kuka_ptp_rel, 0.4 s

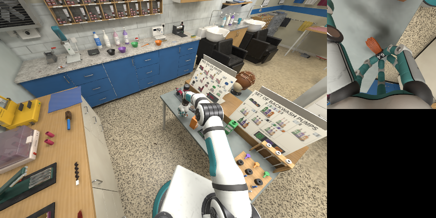R joints -28 70 56 0 54 -86, 677 323 51, 0 0 -100, -39 92 0, 93, tips 0 -119 127, 18 -3 144, 13 19 147, -14 18 146, -17 -3 143. Torso joints 762. Base. Head 25 50. Camera 14 222 903, 58 27 -77, 42 -91 0

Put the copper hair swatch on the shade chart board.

PTP_REL {A1 1.61, A2 -12.20, A3 10.91, A4 -0.08, A5 1.16, A6 -5.58}
GRIP(93.1)
